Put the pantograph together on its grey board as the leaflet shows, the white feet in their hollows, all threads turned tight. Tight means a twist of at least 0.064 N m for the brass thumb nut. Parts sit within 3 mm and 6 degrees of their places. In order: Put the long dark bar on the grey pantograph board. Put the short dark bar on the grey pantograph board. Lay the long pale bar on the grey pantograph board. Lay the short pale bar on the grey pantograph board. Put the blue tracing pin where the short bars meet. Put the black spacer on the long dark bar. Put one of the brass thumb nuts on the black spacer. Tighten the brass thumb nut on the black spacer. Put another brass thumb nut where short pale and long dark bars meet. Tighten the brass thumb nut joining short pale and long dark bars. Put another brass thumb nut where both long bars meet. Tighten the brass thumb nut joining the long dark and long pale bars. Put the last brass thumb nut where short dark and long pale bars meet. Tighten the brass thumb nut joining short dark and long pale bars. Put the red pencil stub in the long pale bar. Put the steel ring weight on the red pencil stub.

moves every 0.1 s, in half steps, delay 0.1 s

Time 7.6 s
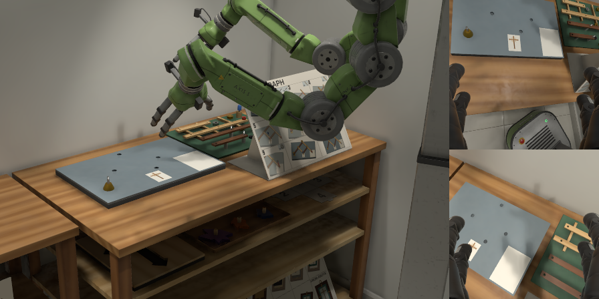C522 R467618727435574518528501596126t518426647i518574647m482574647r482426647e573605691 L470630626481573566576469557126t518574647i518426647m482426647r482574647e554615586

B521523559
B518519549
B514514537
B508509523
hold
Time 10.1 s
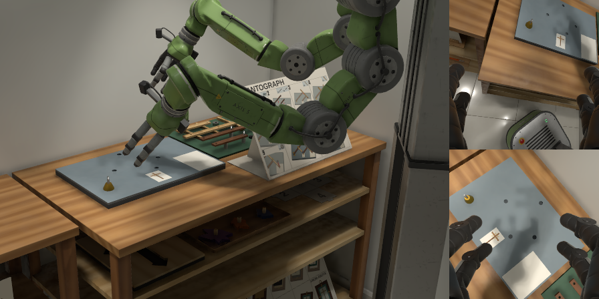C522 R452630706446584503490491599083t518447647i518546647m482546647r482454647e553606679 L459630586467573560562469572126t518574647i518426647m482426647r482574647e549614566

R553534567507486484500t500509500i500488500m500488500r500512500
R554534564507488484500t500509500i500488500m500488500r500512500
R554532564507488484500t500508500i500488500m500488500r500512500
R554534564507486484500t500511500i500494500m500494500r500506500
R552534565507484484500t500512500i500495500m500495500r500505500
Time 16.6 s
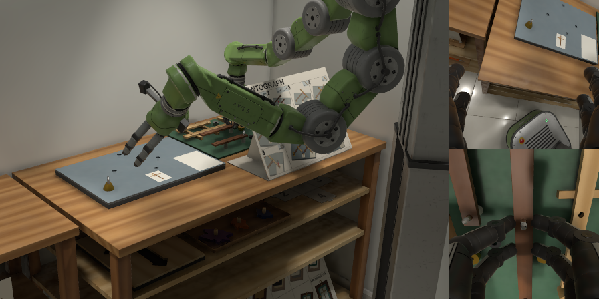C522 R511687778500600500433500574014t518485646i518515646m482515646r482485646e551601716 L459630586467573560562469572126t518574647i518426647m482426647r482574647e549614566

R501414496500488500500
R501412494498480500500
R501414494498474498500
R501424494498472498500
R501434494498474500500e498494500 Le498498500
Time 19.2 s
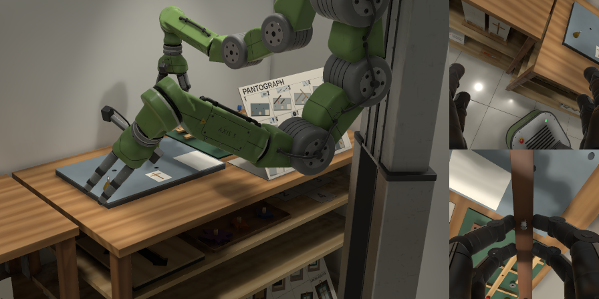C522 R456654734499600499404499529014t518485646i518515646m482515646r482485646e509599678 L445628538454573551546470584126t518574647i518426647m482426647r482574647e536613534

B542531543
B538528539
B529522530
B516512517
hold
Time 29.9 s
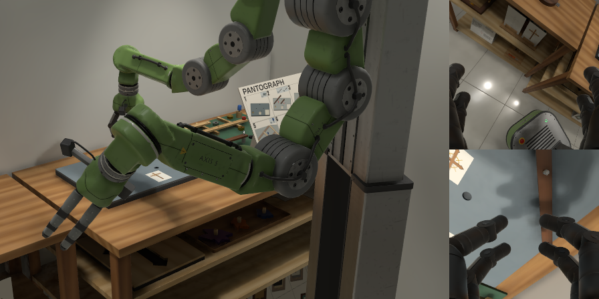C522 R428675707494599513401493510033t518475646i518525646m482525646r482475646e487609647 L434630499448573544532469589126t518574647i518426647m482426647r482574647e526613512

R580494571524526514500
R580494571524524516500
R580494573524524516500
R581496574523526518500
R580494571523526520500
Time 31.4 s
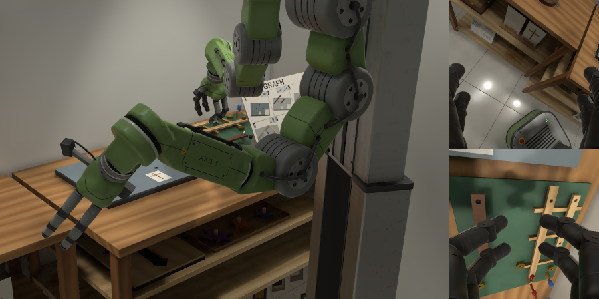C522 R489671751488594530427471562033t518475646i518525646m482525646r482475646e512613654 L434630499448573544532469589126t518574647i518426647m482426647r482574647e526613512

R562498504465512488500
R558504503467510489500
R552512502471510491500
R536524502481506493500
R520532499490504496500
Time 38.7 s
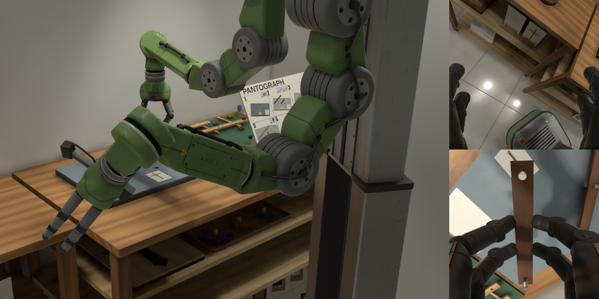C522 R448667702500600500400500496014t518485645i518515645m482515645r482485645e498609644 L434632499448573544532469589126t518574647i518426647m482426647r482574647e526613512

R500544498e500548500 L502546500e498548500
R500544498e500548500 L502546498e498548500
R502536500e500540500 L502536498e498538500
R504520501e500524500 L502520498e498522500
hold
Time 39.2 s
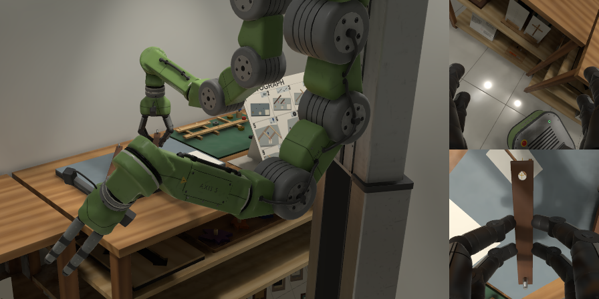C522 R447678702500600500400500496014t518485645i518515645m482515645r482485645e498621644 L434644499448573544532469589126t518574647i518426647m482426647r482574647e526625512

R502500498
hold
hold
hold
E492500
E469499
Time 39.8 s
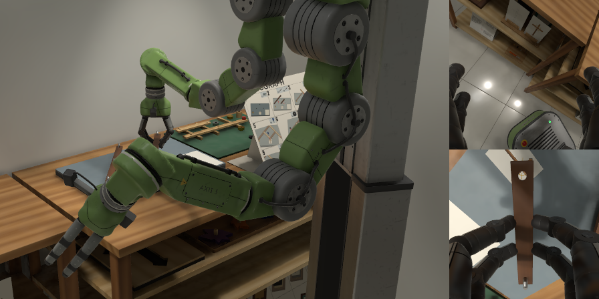C522 R447678702500600500400500496014t518485645i518515645m482515645r482485645e498622644 L434644499448573544532469589126t518574647i518426647m482426647r482574647e526626512

E436497
E405496
E385495
E382496
E396496
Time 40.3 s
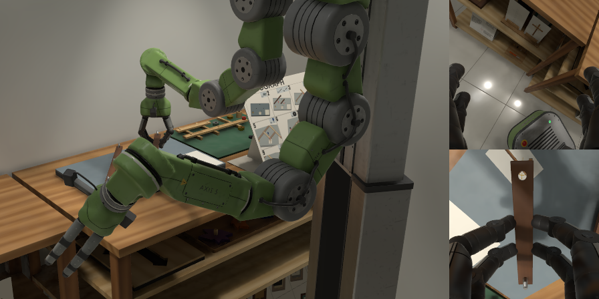C522 R447678702500600500400500496014t518485645i518515645m482515645r482485645e498622644 L434644499448573544532469589126t518574647i518426647m482426647r482574647e526626512

E426497
hold
hold
hold
hold
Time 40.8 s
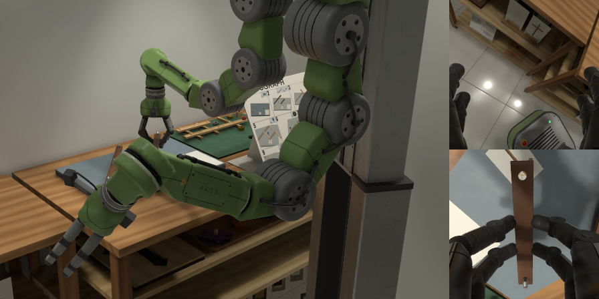C522 R447678702500600500400500496014t518485645i518515645m482515645r482485645e498622644 L434644499448573544532469589126t518574647i518426647m482426647r482574647e526626512

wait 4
R503498501
R503510501
R502526499
R502530499
R502526499
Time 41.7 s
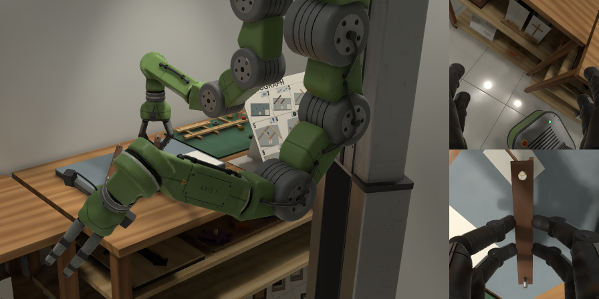C522 R448682702500600500400500496014t518485645i518515645m482515645r482485645e498623644 L434644499448573544532469589126t518574647i518426647m482426647r482574647e526626512

R502520499
R502512499
R502504499
hold
hold
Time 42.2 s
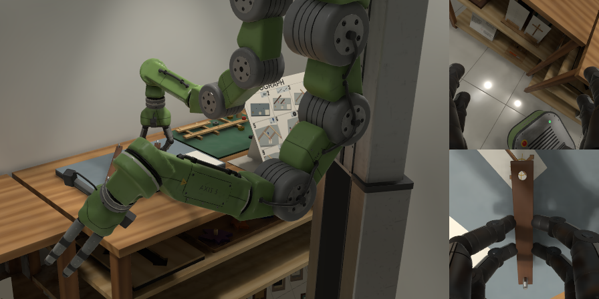C522 R447686702500600500400500496014t518485645i518515645m482515645r482485645e498624644 L434644499448573544532469589126t518574647i518426647m482426647r482574647e526626512

R504504499
R504510499
R502512499502502499500
R502512499
R502514499501500502500
R503512501
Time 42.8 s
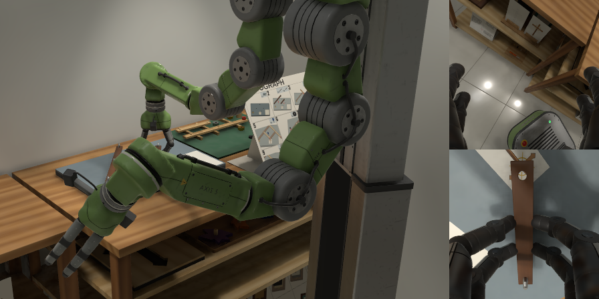C522 R448689702501600500400501497014t518485645i518515645m482515645r482485645e498625644 L434644499448573544532469589126t518574647i518426647m482426647r482574647e526626512

R503506501
R502504499
hold
hold
hold
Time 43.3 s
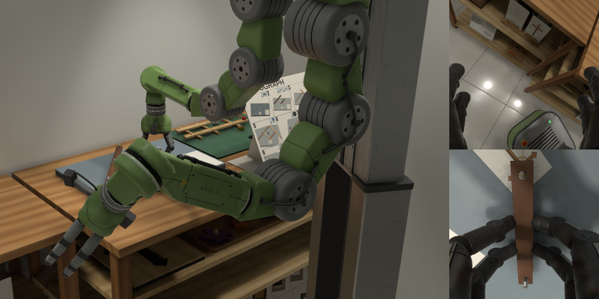C522 R448692702500600501400500497014t518485645i518515645m482515645r482485645e498625644 L434644499448573544532469589126t518574647i518426647m482426647r482574647e526626512

Rt500510496i500484494m500485494r500515494
Rt500499500i500499500m500499500r500501500
Ri500501500m500501500r500499500
Rt500499500i500501500m500501500r500499500
Rt500499500i500502500m500502500r500499500
Rt500498500i500502500m500502500r500498500
Rt500493500i500507500m500507500r500493500
Rr500493500
Rt500495500
Rt500498501
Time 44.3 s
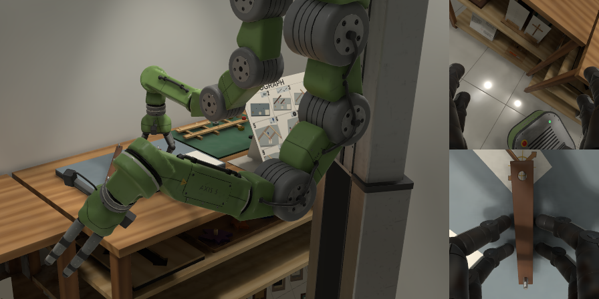C522 R448692702500600501400500497029t518477646i518522646m482522646r482478646e498625644 L434644499448573544532469589126t518574647i518426647m482426647r482574647e526626512

hold
hold
R503488501
R503474501
R503452501i500501501
R504434502499502503500
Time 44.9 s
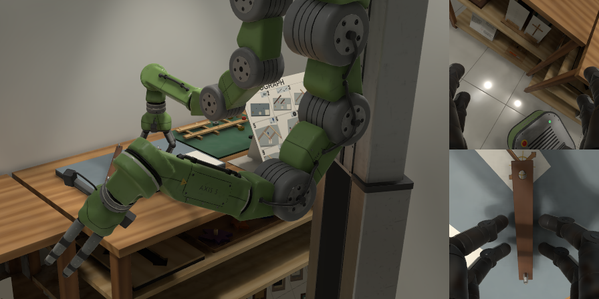C522 R448689703500600501400500497033t518475647i518524646m482524646r482476646e498625644 L434644499448573544532469589126t518574647i518426647m482426647r482574647e526626512

R504420514501508509500
R508416526502512518500
R511424538504516524500
R513438544503520527500
R514444546501522531500
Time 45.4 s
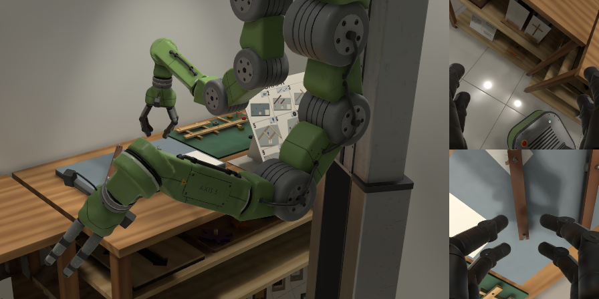C522 R449669708487599504401487505034t518475647i518525647m482524646r482475646e501621644 L434644499448573544532469589126t518574647i518426647m482426647r482574647e526626512

R514446546501522531500
R514444546501520531500
R513446544499520532500
R513446544499520532500
R513448544498518530500
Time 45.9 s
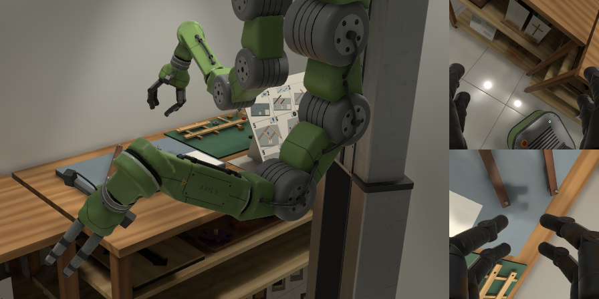C522 R451654721461592510412460524034t518475647i518525647m482524646r482475646e506619648 L434644499448573544532469589126t518574647i518426647m482426647r482574647e526626512

R511454538497514528500
R508462531498512523500
R507476522498508516500
R506484513499506510500
hold
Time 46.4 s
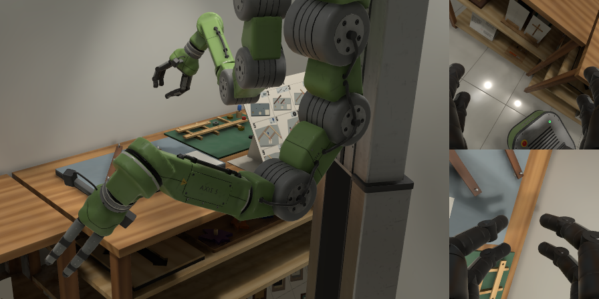C522 R453643731443581514427442536034t518475647i518525647m482524646r482475646e509617652 L434644499448573544532469589126t518574647i518426647m482426647r482574647e526626512

hold
hold
B498500502
B492497507
B483493514
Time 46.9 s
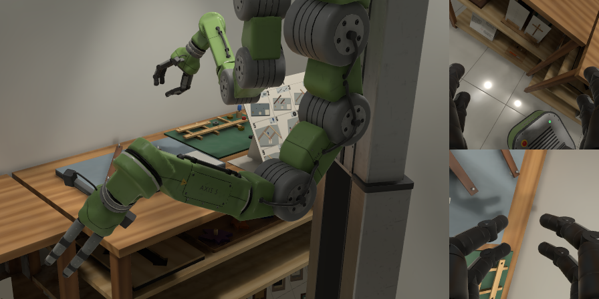C522 R453642731442580515428441536034t518475647i518525647m482524646r482475646e510617652 L434644499448573544532469589126t518574647i518426647m482426647r482574647e526626512

R507498503498500501500 B474489521
B465485527
B458482533
B451479539
B447477543
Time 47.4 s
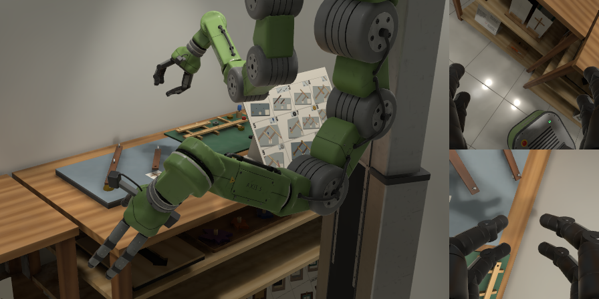C522 R453642732440580509425441530034t518475647i518525647m482524646r482475646e517617659 L455644499444573539524469592126t518574647i518426647m482426647r482574647e546626521

B443475546
B440473548
B438472550
B438473550
B439473549
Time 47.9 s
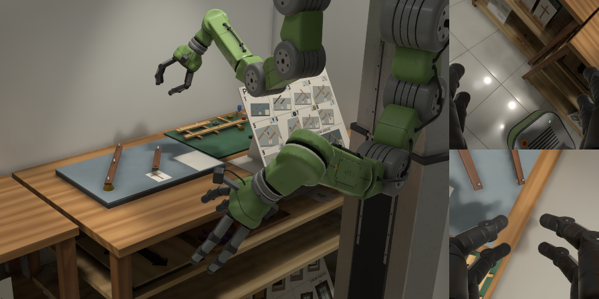C522 R454642735440580498421441517034t518475647i518525647m482524646r482475646e529617674 L497644506438573529508469595126t518574647i518426647m482426647r482574647e582626543

B441474547
L500500500 B446476543
B451479539
B458482534
B465485529
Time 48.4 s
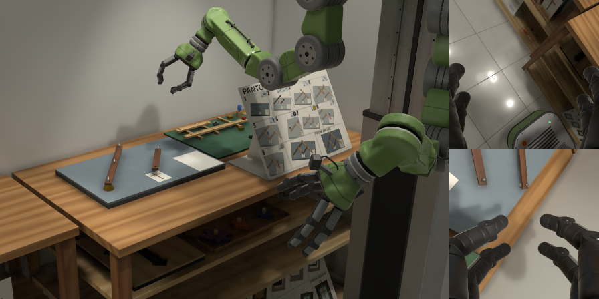C522 R454642738441580488420441503034t518475647i518525647m482524646r482475646e539617691 L536643520434573518491469595126t518574647i518426647m482426647r482574647e613626570

B472488523
R499498494 B480492515
B489496508
hold
hold
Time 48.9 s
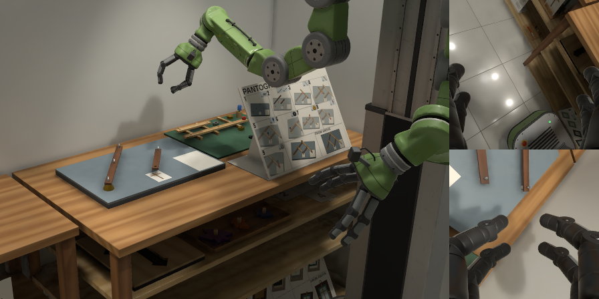C522 R454642739442580483420441497034t518475647i518525647m482524646r482475646e542617698 L552643528433573512484469594126t518574647i518426647m482426647r482574647e625626584

hold
hold
hold
hold
hold
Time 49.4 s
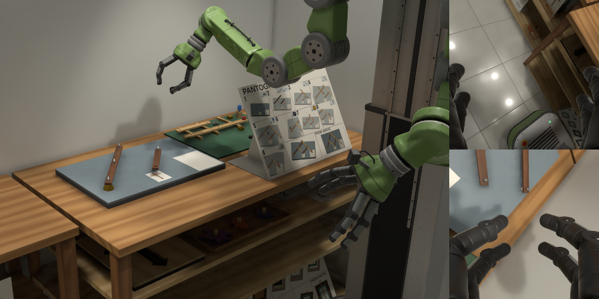C522 R453642738442580484419441497034t518475647i518525647m482524646r482475646e542617698 L551644527433573513484469594126t518574647i518426647m482426647r482574647e625626584

hold
hold
R506502506498504496500
R513510515497508492500
R522518528495514486500
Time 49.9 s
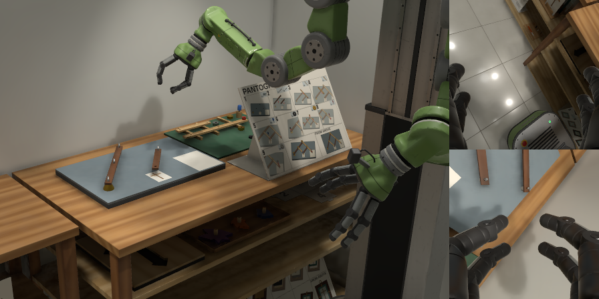C522 R454643739443580484419442498034t518475647i518525647m482524646r482475646e542617698 L551644527433573513484469594126t518574647i518426647m482426647r482574647e625626584

R531526538491520481500
R535530542490524477500
R535530544492526476500
R535530544494526476500
R533532544494528476500
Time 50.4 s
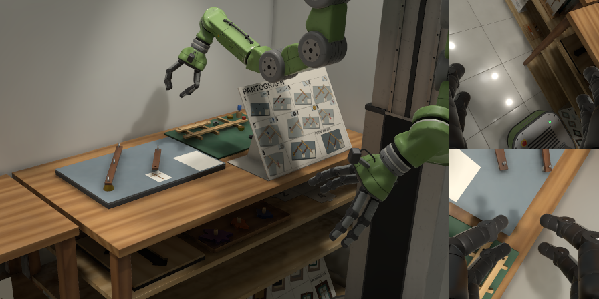C522 R462650749455588487411458518034t518475647i518525647m482524646r482475646e540614703 L552644527433573513484469594126t518574647i518426647m482426647r482574647e625626584

R533532544496528476500
R535530546498528476500
R535530546498528478500
R535532544498528478500
R535532544500528478500
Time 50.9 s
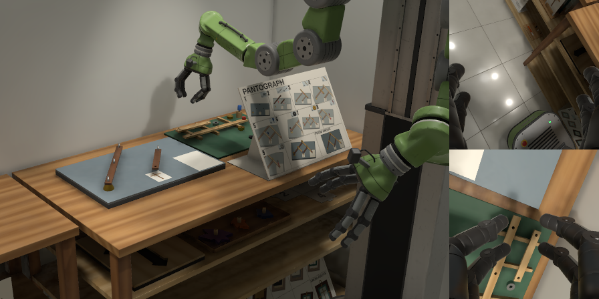C522 R471660762473596492412479543034t518475647i518525647m482524646r482475646e537611709 L551644527433573513484469594126t518574647i518426647m482426647r482574647e625626584

R535532544502530478500
R533530544503530480500
R533532542505528480500
R531538538505526482500
R524544532505522486500
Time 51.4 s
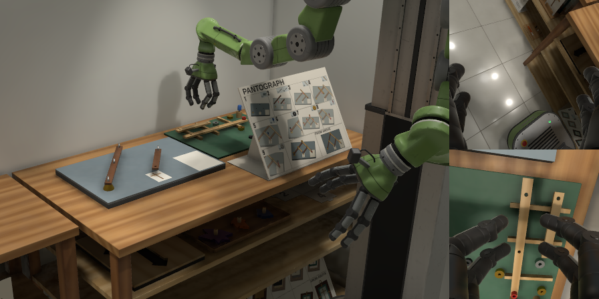C522 R481669774492600497425496566034t518475647i518525647m482524646r482475646e533608715 L551644527433573513484469594126t518574647i518426647m482426647r482574647e625626584

R518546523503514492500
R511542511504508496500
R504528504
R502516498
hold
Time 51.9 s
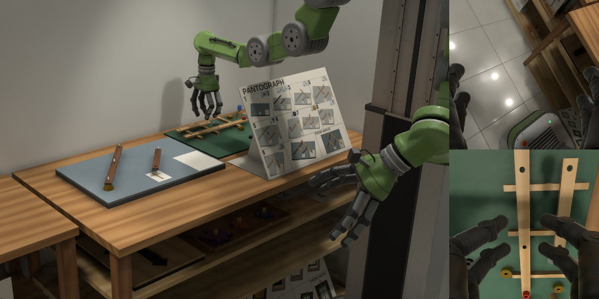C522 R484681779500600500433500575034t518475647i518525647m482524646r482475646e531608719 L551644527433573513484469594126t518574647i518426647m482426647r482574647e625626584

hold
R502498500
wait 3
R502498500
R502498502
hold
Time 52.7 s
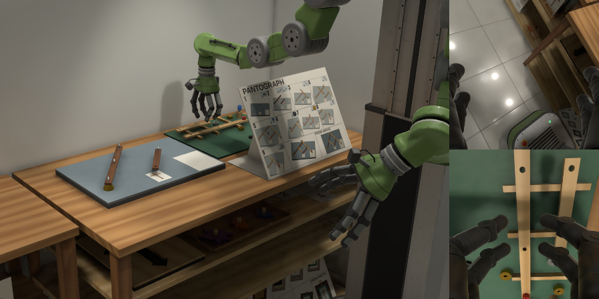C522 R484682779500600500433500574034t518475647i518525647m482524646r482475646e532608719 L551644527433573513484469594126t518574647i518426647m482426647r482574647e625626584

hold
hold
R502506498
R500516496
R495528492
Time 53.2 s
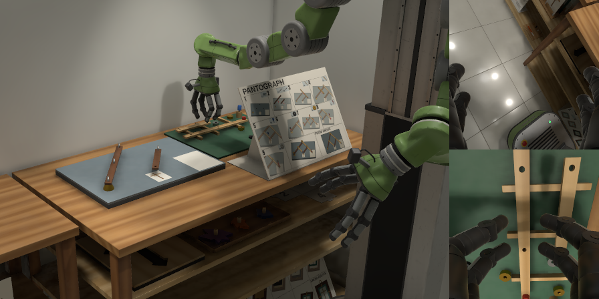C522 R484683779500600500433500574034t518475647i518525647m482524646r482475646e531608719 L552644527433573513484469594126t518574647i518426647m482426647r482574647e625626584

R493534492
R497534492
R500530494
R500526498
R502524498
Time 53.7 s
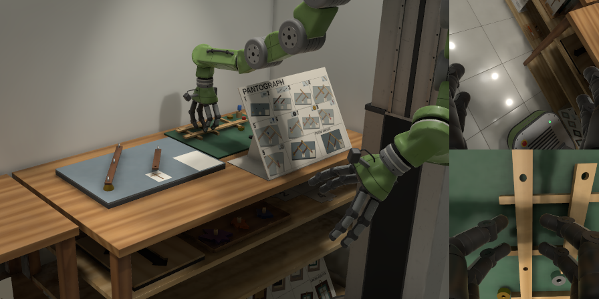C522 R483692778500600500433500575034t518475647i518525647m482524646r482475646e530609719 L551644527433573513484469594126t518574647i518426647m482426647r482574647e625626584

R502516500
R502510500
hold
hold
Rt500503500i500496500m500498501r500502501
Rt500505500i500494500m500496501r500504501
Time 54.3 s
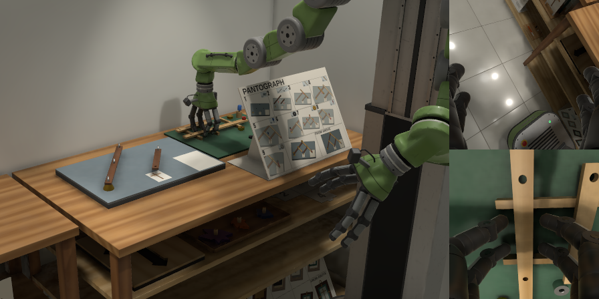C522 R483696778500600500433500574034t518475647i518525647m482524646r482475646e529609720 L551644527433573513484469594126t518574647i518426647m482426647r482574647e625626584

Rt500505500m500496500
Rt500505500i500494500m500494500r500505500
Rt500505500i500494500m500494500r500506500
Rt500505500i500494500m500495500r500506500
Rt500505500i500494500m500494500r500506500
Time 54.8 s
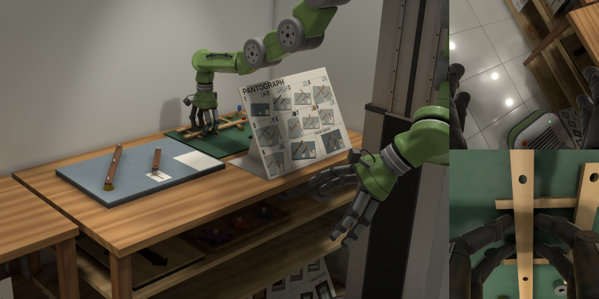C522 R483696778500600500433500574019t518482647i518518647m482519647r482481647e529609720 L552644527433573513484469594126t518574647i518426647m482426647r482574647e625626584

Rt500500499i500499499m500499499r500506499
R502500500498500500500t500509496i500486494m500488495r500512495
Rt500517492i500475487m500476488r500524488
R502496500t500524489i500466481m500467482r500532482
R502488500i500467482m500468483
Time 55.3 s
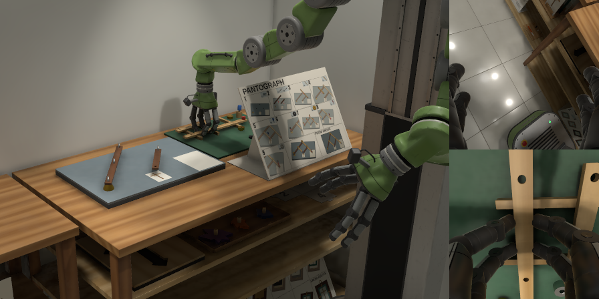C522 R483696778500600499433500574014t518485646i518515646m482516646r482485646e529609721 L551644527433573513484469594126t518574647i518426647m482426647r482574647e625626584

R502476498t500522489
R502458498
R500440496
R491432487500506500500e503500484
R478432473500512500500e497500482
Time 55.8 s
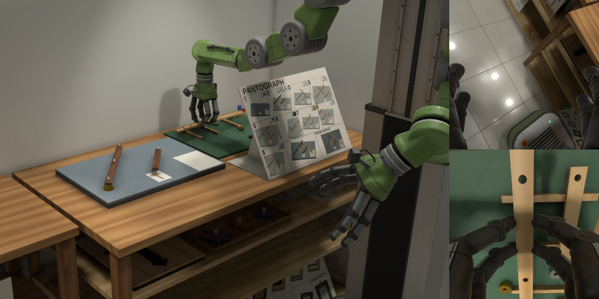C522 R482686777500600500434500575013t518486646i518515646m482515646r482486646e530609719 L552644527433573513484469594126t518574647i518426647m482426647r482574647e625626584

R463442459500518500500
R450452445500524498500
R443460434498528498500
R439462430498530500500
R439462430498530500500
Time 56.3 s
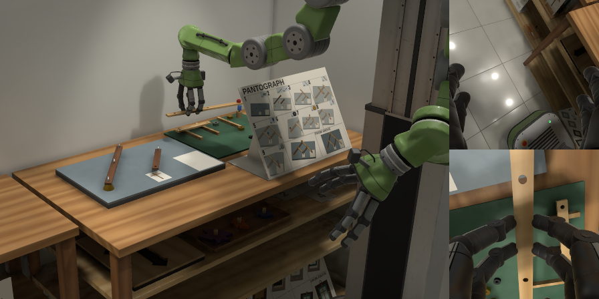C522 R470672763500600500451500587013t518486646i518515646m482515646r482486646e527608712 L551644527433573513484469594126t518574647i518426647m482426647r482574647e625625584

R439460430498530500500
R439460432500530500500
R439460432500532500500
R439462430498530500500
R439460430498530500500
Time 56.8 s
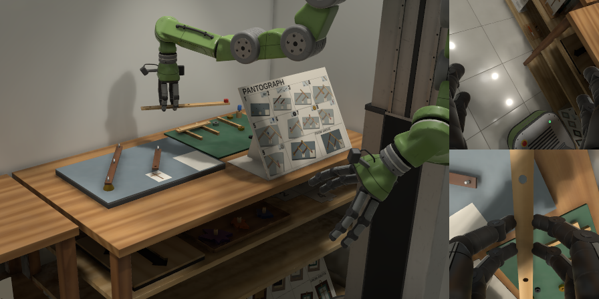C522 R452662744500600501478500598013t518486646i518515646m482515646r482486646e519601704 L551644527433573513484469594126t518574647i518426647m482426647r482574647e625625584

R441462432500530500500
R443462436500528502500
R452466443500526502500
R458470451500522500500e471474484
R467476460498516500500e475478488
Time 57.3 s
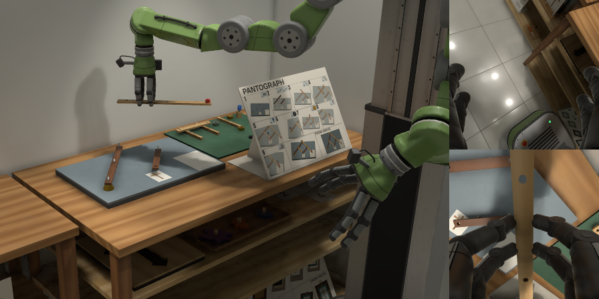C522 R436652727500600501505499600013t518486646i518515646m482515646r482486646e508592698 L551644527433573513484469594126t518574647i518426647m482426647r482574647e625625584

R474482470498512502500e481482489
R485486481500508502500e485488493
R493490488500506500500
hold
R502496498
